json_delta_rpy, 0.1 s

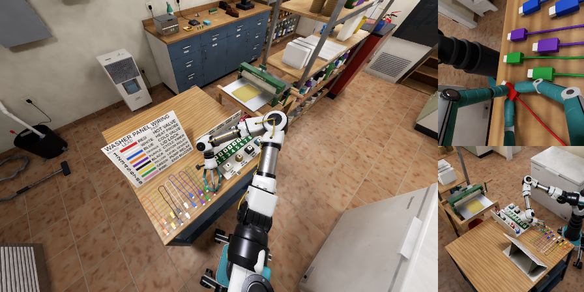R 296 -333 13, -34 62 -71, 35 -62 -70, 13, tips 0 -10 199, 14 5 199, -13 4 199. Base. Head -71 56. Camera 181 -77 900, 18 -53 -83, -95 -32 0

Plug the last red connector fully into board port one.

{"arm": {"position": {"x": 0.1, "y": 0.0, "z": 0.3}, "grip": 0.00, "thumb": {"thumb_x": 0.0, "thumb_y": 5.3, "thumb_z": -3.5}, "index": {"index_x": -10.1, "index_y": -6.4, "index_z": -4.2}, "middle": {"middle_x": 14.3, "middle_y": -8.4, "middle_z": -5.6}}}
